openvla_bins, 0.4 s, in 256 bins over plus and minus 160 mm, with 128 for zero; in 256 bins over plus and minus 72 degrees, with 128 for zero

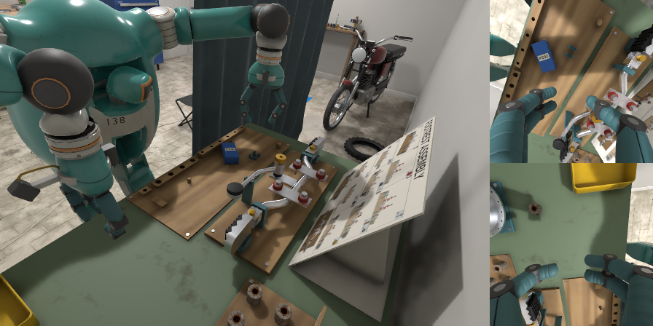R -234 99 437, -9 81 58, -80 -41 45, 34, tips 0 -26 130, 12 25 131, -12 25 130. L 44 -127 733, -9 82 57, 99 15 -7, 44, tips 0 31 146, 12 -30 146, -12 -30 147. Base. Camera 1346, 9 -81 -57

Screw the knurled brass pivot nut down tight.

done
